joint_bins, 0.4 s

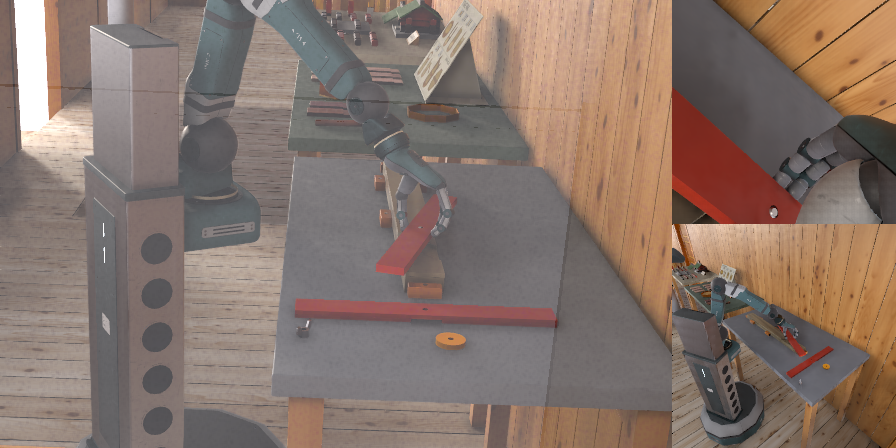R joints 65 6 122 12 -13, 276 -449 895, -10 -12 -99, 58 -81 4, 43, tips 15 18 124, 21 74 126, 4 78 125. Torso joints 471. Base. Camera -757 -1937 1509, 47 82 -32, 87 -49 5

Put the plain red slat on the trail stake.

128 131 131 122 128 75 128 128 128 128 128 128 128 128 128 128 128 128 128
